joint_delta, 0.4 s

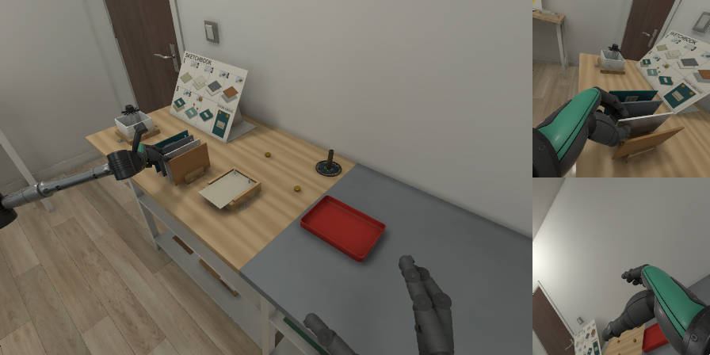R joints 20 31 63 122 97 -63 44, 401 -453 349, 62 78 11, 68 -60 42, 96, tips 15 -12 123, 21 106 124, 4 106 125, -13 107 122, -28 104 102. L joints 83 38 -65 91 16 -86 139, 730 220 107, 77 -19 -61, -24 -97 0, 14, tips 15 -32 124, 24 -62 125, 6 -61 125, -10 -41 66, -21 -39 59. Torso joints 168. Base. Camera 219 -438 638, 68 37 -63, 48 -88 -1

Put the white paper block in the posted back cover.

L500500500500500500500491t500496500i500506500m500505500r500500500l500500500
